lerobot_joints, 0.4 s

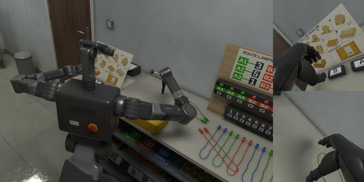R joints 61 59 -42 107 48 -82 46, 544 -341 983, 10 -2 -99, 98 -18 11, 96, tips 15 -12 123, 21 101 126, 4 107 125, -13 107 122, -28 104 102. L joints 51 69 -50 129 22 -49 61, 518 242 1001, 56 -12 -82, -80 16 -57, 42, tips 15 -19 124, 21 -75 125, 4 -75 125, -12 -76 122, -28 -78 109. Torso joints 263. Base. Camera -813 -418 1805, 82 18 -54, 25 -97 7
{"right_j1.pos": 61.0, "right_j2.pos": 59.2, "right_j3.pos": -42.5, "right_j4.pos": 107.5, "right_j5.pos": 47.6, "right_j6.pos": -82.2, "right_j7.pos": 45.7, "right_grip.pos": 100, "right_thumb_x.pos": 15.2, "right_thumb_y.pos": -12.1, "right_thumb_z.pos": 123.0, "right_index_x.pos": 21.0, "right_index_y.pos": 101.3, "right_index_z.pos": 125.6, "right_middle_x.pos": 4.4, "right_middle_y.pos": 106.7, "right_middle_z.pos": 125.1, "right_ring_x.pos": -12.9, "right_ring_y.pos": 106.6, "right_ring_z.pos": 121.9, "right_little_x.pos": -28.3, "right_little_y.pos": 104.1, "right_little_z.pos": 102.4, "left_j1.pos": 51.1, "left_j2.pos": 69.5, "left_j3.pos": -49.6, "left_j4.pos": 128.6, "left_j5.pos": 22.1, "left_j6.pos": -48.8, "left_j7.pos": 60.9, "left_grip.pos": 44, "left_thumb_x.pos": 15.2, "left_thumb_y.pos": -18.6, "left_thumb_z.pos": 123.9, "left_index_x.pos": 21.0, "left_index_y.pos": -75.5, "left_index_z.pos": 125.2, "left_middle_x.pos": 3.7, "left_middle_y.pos": -75.4, "left_middle_z.pos": 125.1, "left_ring_x.pos": -12.2, "left_ring_y.pos": -76.2, "left_ring_z.pos": 121.8, "left_little_x.pos": -27.6, "left_little_y.pos": -77.7, "left_little_z.pos": 108.9, "t1.pos": 263.0, "forward.pos": 0.0, "left.pos": 0.0, "turn_left.pos": 0.0}

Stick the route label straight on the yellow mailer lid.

{"right_j1.pos": 56.1, "right_j2.pos": 63.3, "right_j3.pos": -41.1, "right_j4.pos": 95.0, "right_j5.pos": 52.8, "right_j6.pos": -72.4, "right_j7.pos": 34.9, "right_grip.pos": 100, "right_thumb_x.pos": 15.2, "right_thumb_y.pos": -12.0, "right_thumb_z.pos": 123.4, "right_index_x.pos": 21.2, "right_index_y.pos": 105.5, "right_index_z.pos": 123.7, "right_middle_x.pos": 4.4, "right_middle_y.pos": 106.0, "right_middle_z.pos": 125.9, "right_ring_x.pos": -12.9, "right_ring_y.pos": 106.6, "right_ring_z.pos": 122.0, "right_little_x.pos": -28.1, "right_little_y.pos": 103.9, "right_little_z.pos": 102.7, "left_j1.pos": 51.1, "left_j2.pos": 69.4, "left_j3.pos": -49.6, "left_j4.pos": 128.6, "left_j5.pos": 22.1, "left_j6.pos": -48.8, "left_j7.pos": 60.9, "left_grip.pos": 44, "left_thumb_x.pos": 15.3, "left_thumb_y.pos": -18.2, "left_thumb_z.pos": 123.9, "left_index_x.pos": 21.0, "left_index_y.pos": -76.0, "left_index_z.pos": 125.5, "left_middle_x.pos": 3.7, "left_middle_y.pos": -75.2, "left_middle_z.pos": 125.0, "left_ring_x.pos": -12.2, "left_ring_y.pos": -76.6, "left_ring_z.pos": 121.7, "left_little_x.pos": -27.2, "left_little_y.pos": -77.2, "left_little_z.pos": 108.9, "t1.pos": 263.0, "forward.pos": 0.0, "left.pos": 0.0, "turn_left.pos": 0.0}
